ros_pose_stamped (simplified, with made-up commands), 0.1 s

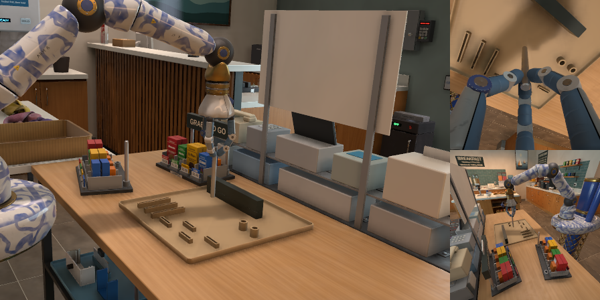R 605 -97 181, 0 -1 -100, 6 -100 1, 5, tips 0 -11 146, 10 6 146, -8 5 146. Base. Camera -60 -1055 491, 57 78 -25, 81 -58 5
pose: {position: {x: 0.6053, y: -0.0974, z: 0.1812}, orientation: {x: 0.999, y: 0.032, z: 0.000, w: 0.004}}
gripper: {position: 0.0053}
thumb: {thumb_x: 0.0000, thumb_y: -0.0106, thumb_z: 0.1457}
index: {index_x: 0.0102, index_y: 0.0056, index_z: 0.1461}
middle: {middle_x: -0.0085, middle_y: 0.0046, middle_z: 0.1460}
base: {forward: 0.0000, left: 0.0000, turn_left: 0.000}

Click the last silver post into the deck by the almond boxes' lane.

pose: {position: {x: 0.5969, y: -0.0328, z: 0.1842}, orientation: {x: 0.995, y: 0.097, z: -0.004, w: -0.001}}
gripper: {position: 0.0243}
thumb: {thumb_x: 0.0000, thumb_y: 0.0128, thumb_z: 0.1307}
index: {index_x: -0.0193, index_y: -0.0118, index_z: 0.1216}
middle: {middle_x: 0.0209, middle_y: -0.0114, middle_z: 0.1216}
